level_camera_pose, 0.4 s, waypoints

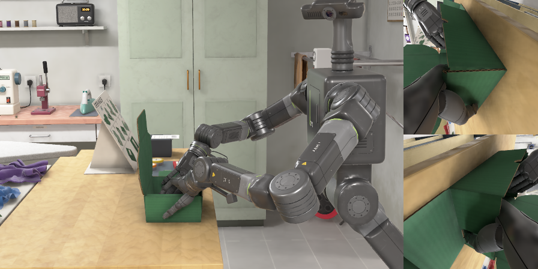R -105 559 1973, -73 68 9, 8 20 -98, 0, tips 13 43 123, 21 57 125, 4 54 124, -12 50 121, -27 53 109. L -102 557 1743, -66 75 0, 3 3 -100, 11, tips 12 -33 123, 20 -60 124, 4 -59 124, -12 -60 121, -27 -63 109. Base. Camera 581, 0 19 98, 100 1 0
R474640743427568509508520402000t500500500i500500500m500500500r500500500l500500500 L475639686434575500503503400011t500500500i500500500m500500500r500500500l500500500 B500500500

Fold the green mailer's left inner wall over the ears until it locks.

R473642744429569510507521403000t502519491i500486494m500496498r500499499l499499500 L474641686433574506499508400000t508467485i500511496m500506497l499499500
